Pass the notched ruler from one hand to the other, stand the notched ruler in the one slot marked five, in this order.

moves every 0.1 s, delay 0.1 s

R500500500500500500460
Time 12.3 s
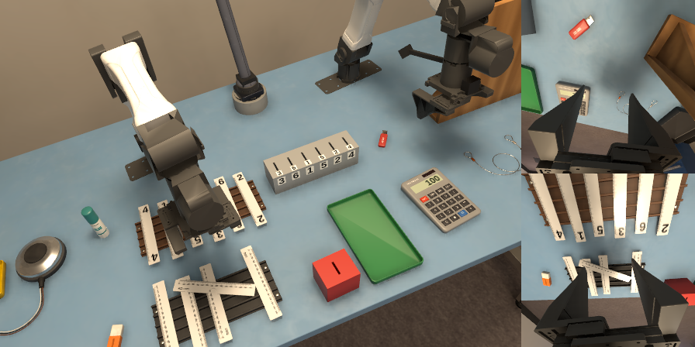C549 R445667367500600502589499546071 L575667434499600500588501547075

R502502493499496498460
R507504481497489495475
R512508468495478490500
R518513454493468486500
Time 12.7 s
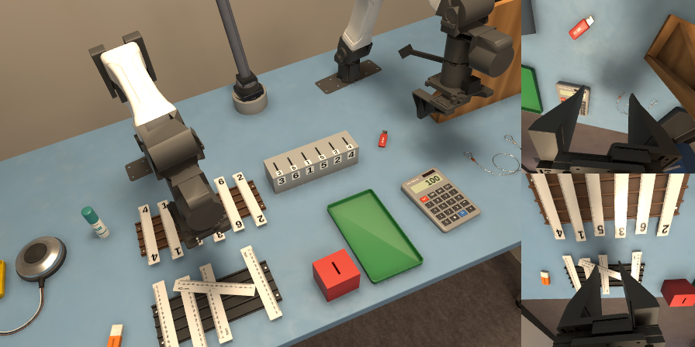C549 R445667365502600502586498551034 L575667434499600500588501547075

R521519447491460483500
R522525445490456482500
R521532451490453481500
R519540458491451480500
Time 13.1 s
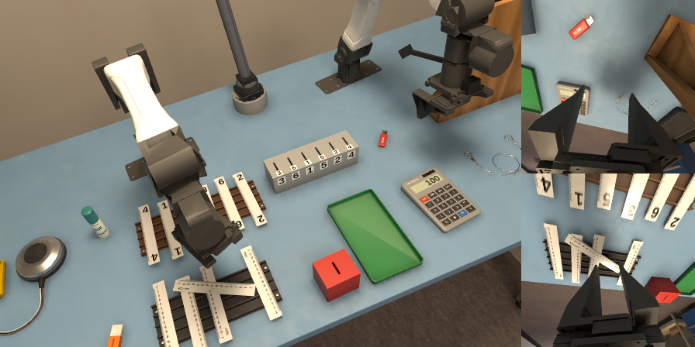C549 R450672352516599498564491577034 L575667434499600500588501547075

R517543466492453481500
R514544474492457482500
R511539483494465486500
R510527488494473488500
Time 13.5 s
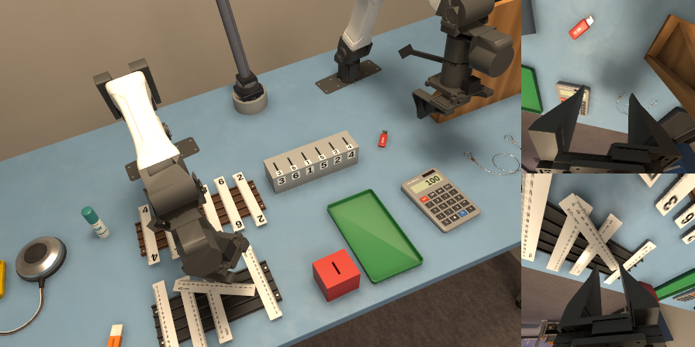C549 R453683345531595502526490596034 L575667434499600500588501547075

R509515490494481490500
hold
hold
R503504497
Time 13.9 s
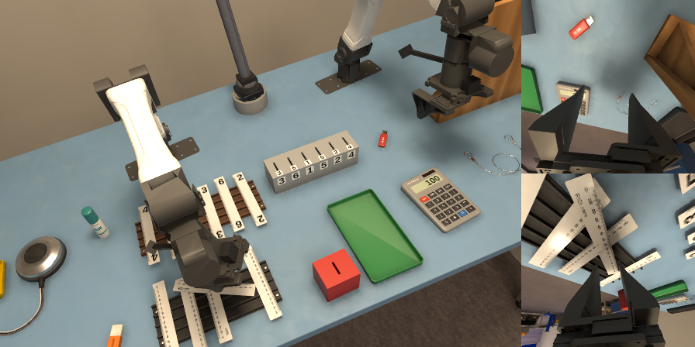C549 R454685343537593501514493599034 L575667434499600500588501547075

R502503498499497498500
hold
hold
R505513503501499500500
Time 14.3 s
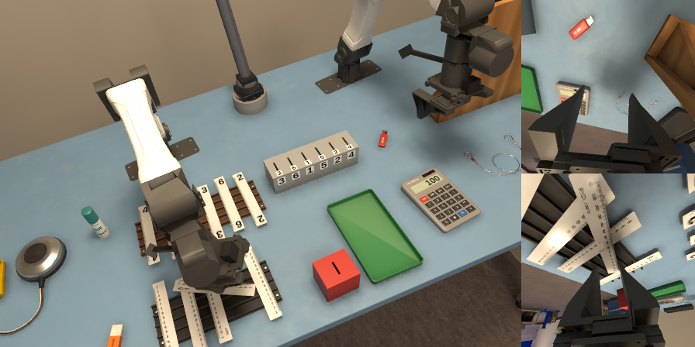C549 R455685342537593501513494599034 L575667434499600500588501547075

R510522505502498501500
R511528506
R509530505502497501500
R506529504
R503524502501498501500
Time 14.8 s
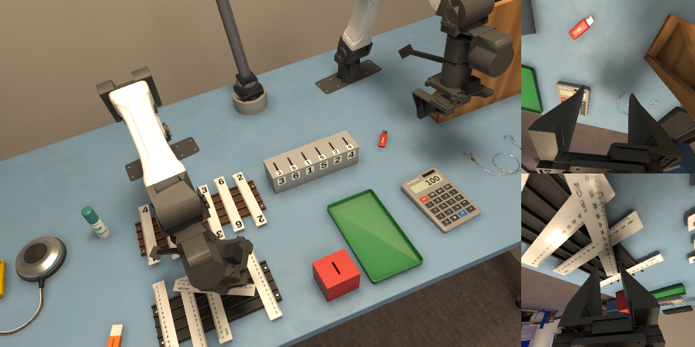C549 R457689344537593503510493599034 L575667434499600500588501547075

hold
R502514499
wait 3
R502514499500499500481
hold
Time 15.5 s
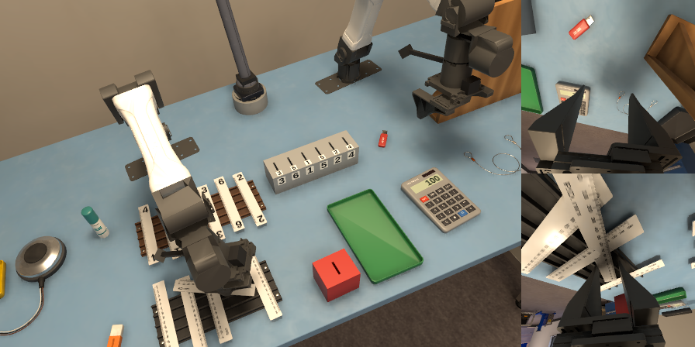C549 R457691344536593503510493599034 L575667434499600500588501547075

hold
hold
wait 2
R503491500499499500500 L491492487494499500461
R506469502498500499500 L481484473488498499500
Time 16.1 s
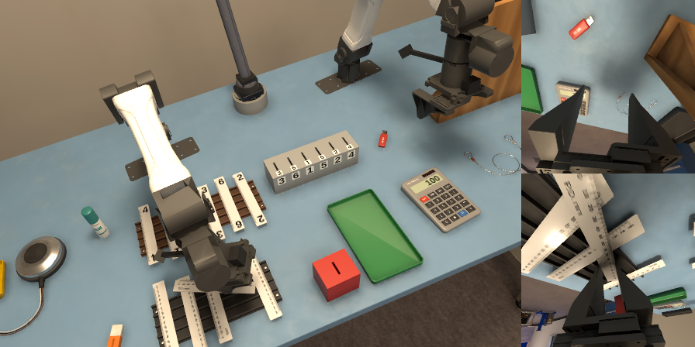C549 R457691344537593503510493599024 L575667434499600500589501546068

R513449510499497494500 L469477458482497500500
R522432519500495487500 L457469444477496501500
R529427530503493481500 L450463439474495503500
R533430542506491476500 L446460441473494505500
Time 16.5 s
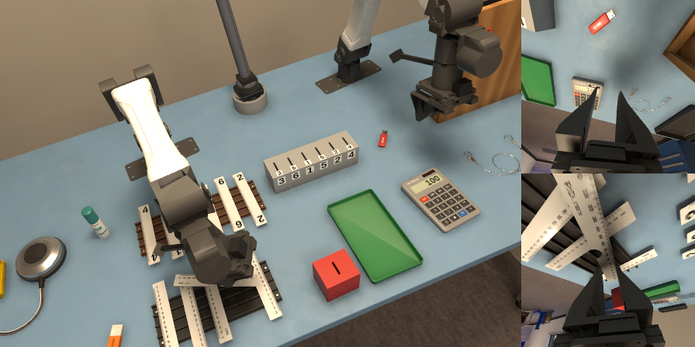C549 R462678347544590504506492599024 L564662421498599485589509546036

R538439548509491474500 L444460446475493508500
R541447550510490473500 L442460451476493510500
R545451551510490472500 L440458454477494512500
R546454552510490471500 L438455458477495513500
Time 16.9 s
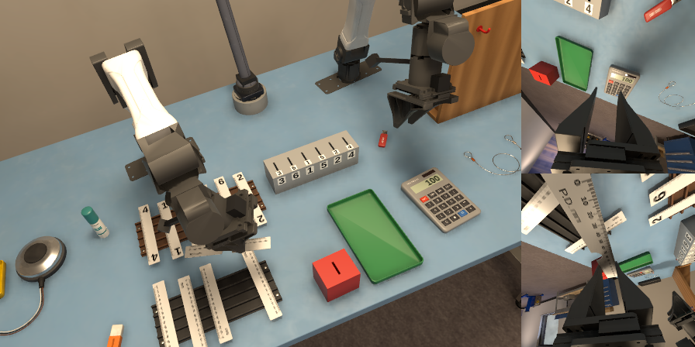C549 R471665357560579512497487599024 L550656411493595469586521546036

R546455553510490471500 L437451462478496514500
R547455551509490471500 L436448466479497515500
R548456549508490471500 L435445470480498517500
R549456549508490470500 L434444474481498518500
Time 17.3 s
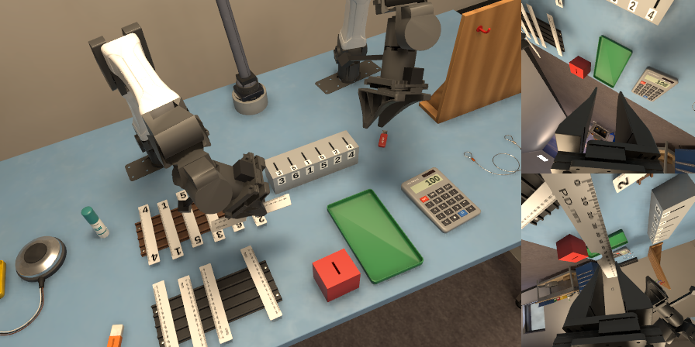C549 R482656371574562525484480597024 L533646402482588455583538542036

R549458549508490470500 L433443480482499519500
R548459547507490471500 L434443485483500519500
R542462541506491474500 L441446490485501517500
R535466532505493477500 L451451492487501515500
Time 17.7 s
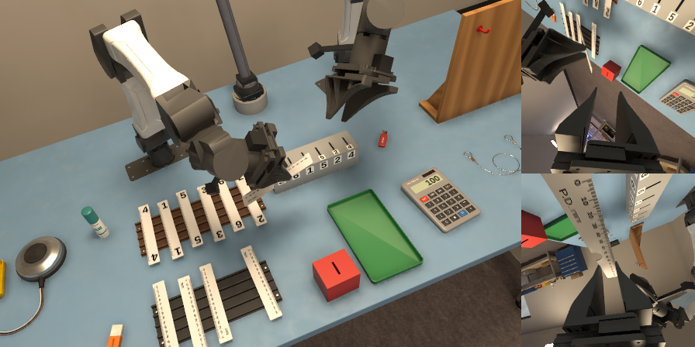C549 R495647387584540538469478592024 L513634397468577445576556534036

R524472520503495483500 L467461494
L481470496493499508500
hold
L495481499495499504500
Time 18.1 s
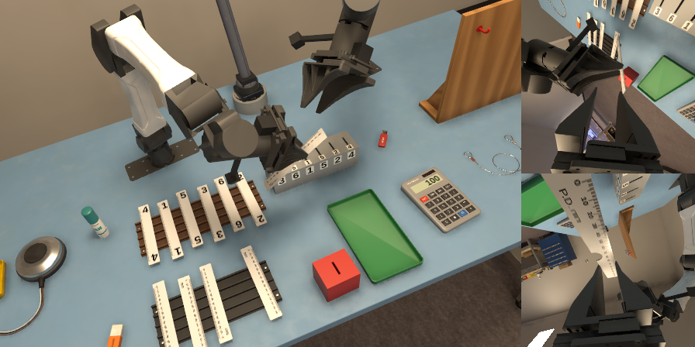C549 R500643389586531541464480591024 L507630396463573442572561532036

hold
hold
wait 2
L510496501497497505500
L522508499499495508500
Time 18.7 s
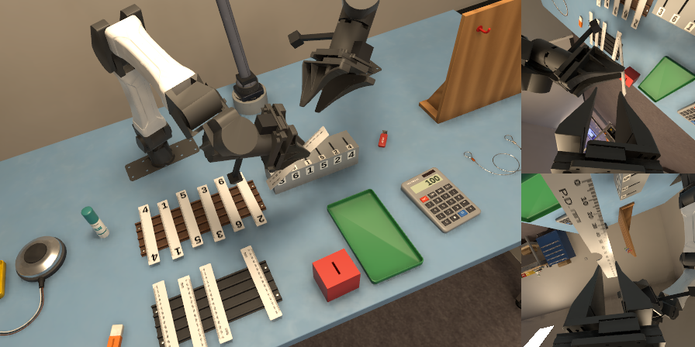C549 R500643389586530541464480591024 L507630396463573442572562532036

L523527491502493510500
L518541481505492511500
L500540474503494510500
L484533473501497510500
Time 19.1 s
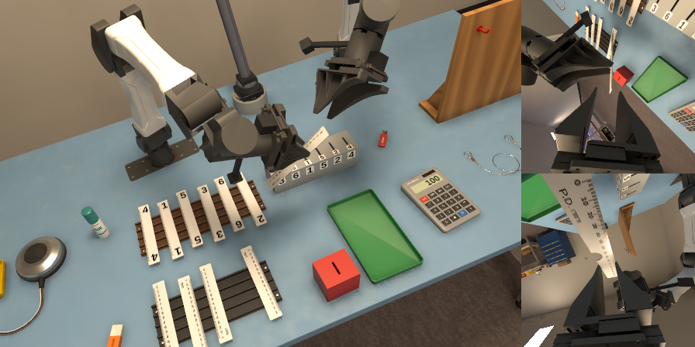C549 R500643389586530541464480591024 L514638395463573443565564540036

L482525475500498508500
L483517480500498506464
L486510486
L491506490
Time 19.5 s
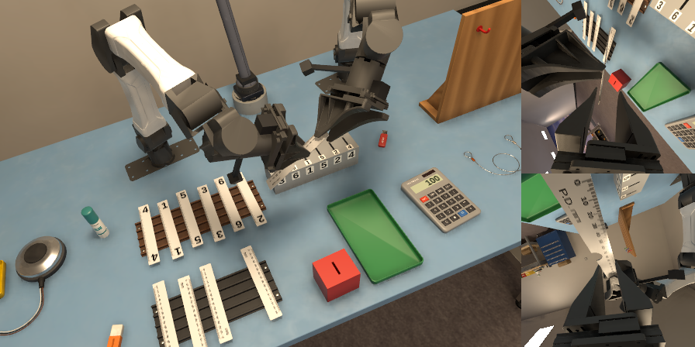C549 R500643389586530541464480591024 L511644389460571442561568542018

hold
hold
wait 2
R500491505500499497512
hold
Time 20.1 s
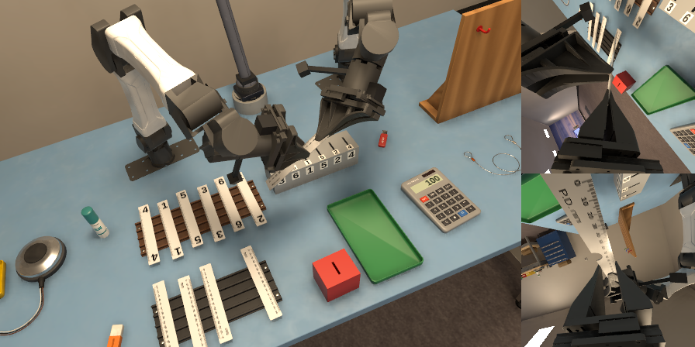C549 R500643389586530541464480591026 L509643388459570441559569541001

hold
hold
R494492500499499498520 L499502499500500500500
R486493492499499500500 L499492504498500498500
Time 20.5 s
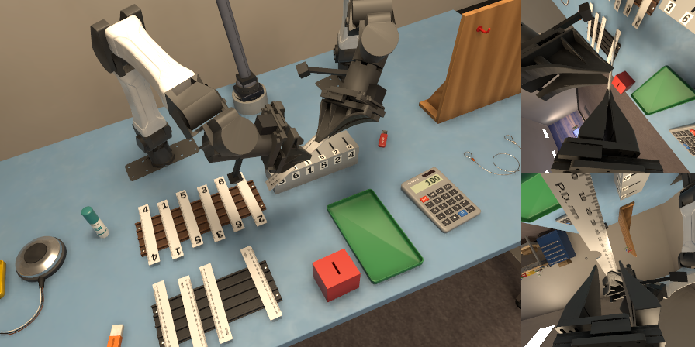C549 R500643389586530540465480591047 L509644388459570441559569541001

R476493486497499505500 L499485510498501494500
R467493482492499511500 L499482518499502489500
R462496483489497517500 L499478526501503484500
R457505490488495523500 L500474533501504479500
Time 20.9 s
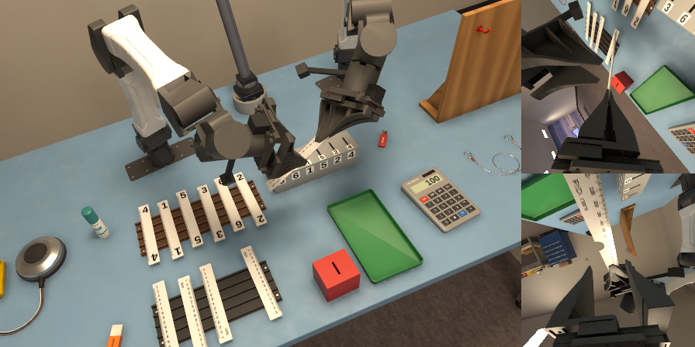C549 R496639384586534538466484593056 L509644390462572443562566542001

R456513496489494525500 L502473538502504475500
R458517500492494525500 L505478543504504472500
R464517501494494521500 L507483545506503471500
L510487546507503470500
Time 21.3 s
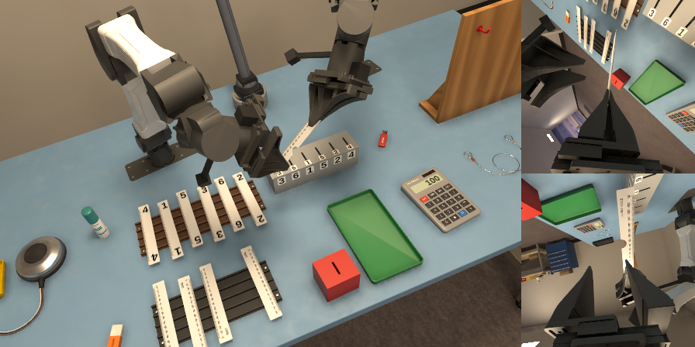C549 R487638381578552535465490593056 L507638398474579444575553539001

L512490547508502469500
R489509500 L513490547508502469500
L514491546507501469500
L514493545507500470500
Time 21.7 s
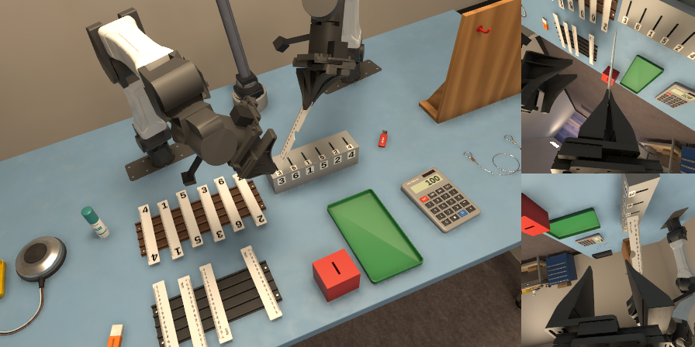C549 R482641382572559537463488592056 L507636408493586450587530539001

L515499541508500471500
L515507536508500473500
L515513526508499477500
L513518515508498481500
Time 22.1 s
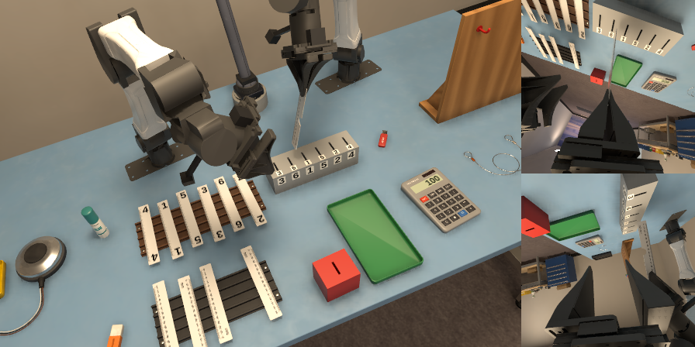C549 R482641382571560537463488592056 L508636419513589455593505536001

L511520508507497486500
hold
L505515502505498493500
hold
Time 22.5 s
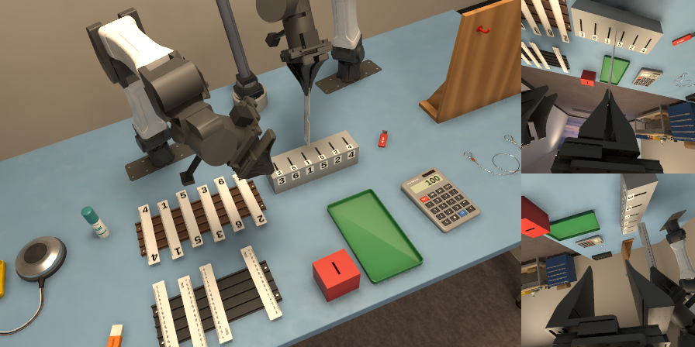C549 R482641382571560537463488592056 L510639421523588459592493537001

hold
hold
hold
L507503499499500498500
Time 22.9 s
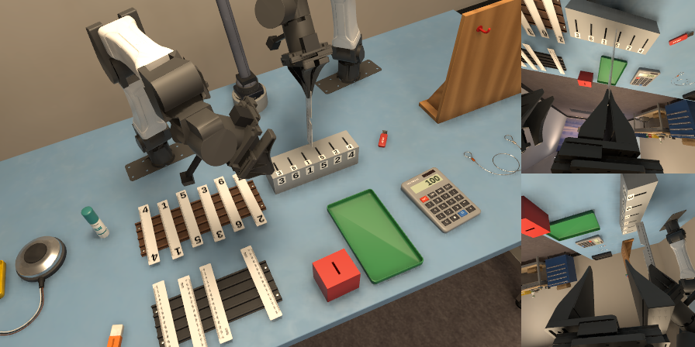C549 R482641382571560537463488592056 L511640421525588460592491538001

L513501497496500498500
L516502496495501498500
L516499496493502498500
L515494494
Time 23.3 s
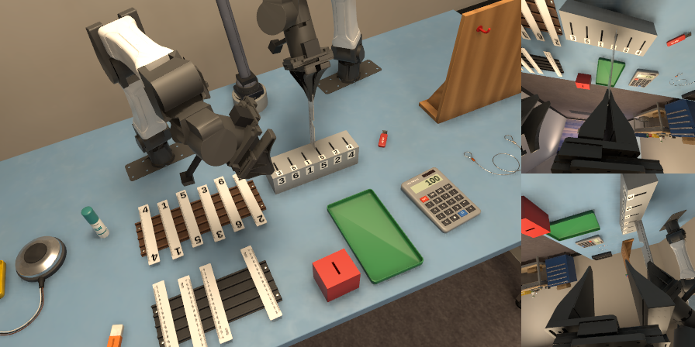C549 R482641382571560537463488592056 L513643421526588461592490538001

L511494494
L508495494494502499500
L507497495
L506497496
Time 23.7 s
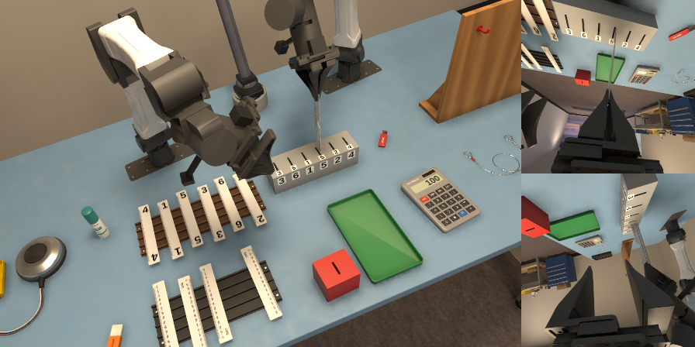C549 R482641382571560537463488592056 L515643420525587457593491536001

hold
hold
hold
L505494499497500499500
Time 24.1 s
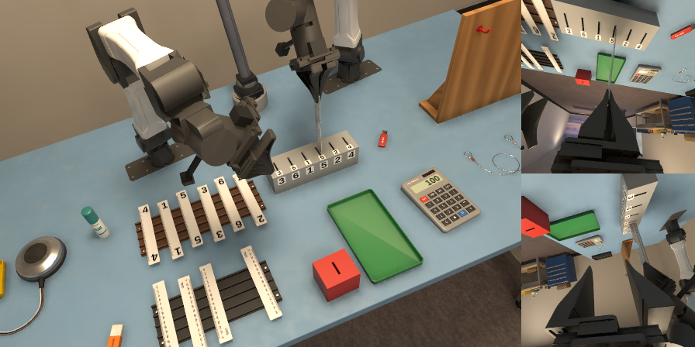C549 R482641382571560537463488592056 L515643420525586456593491536001

hold
hold
L500496500497499500500
L495497501498499501500
L494498501
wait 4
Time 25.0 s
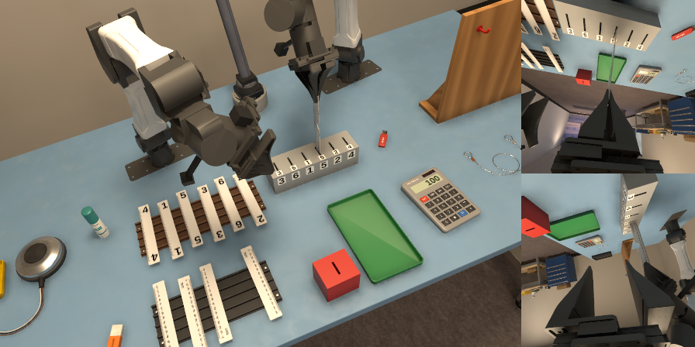C549 R482641382571560537463488592056 L514643420525586456593492536001

hold
hold
L499504498500499500500
L499509497502499499500
L499513496503499499500
L499515496504499498500
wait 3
